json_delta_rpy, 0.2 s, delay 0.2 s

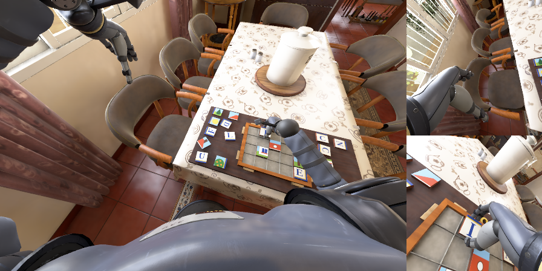R 461 -416 52, 6 -3 -100, 87 -48 6, 51, tips 15 14 124, 24 79 125, 6 79 125, -10 42 56, -22 41 51. L 539 131 420, 0 0 -100, -100 0 0, 96, tips 15 12 123, 21 -106 124, 4 -106 125, -13 -107 122, -28 -104 102. Base. Camera 119 -13 653, 53 -10 -84, -18 -98 0

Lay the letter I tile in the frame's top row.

{"right": {"position": {"x": -0.5, "y": 0.2, "z": -3.2}, "grip": 0.37}}
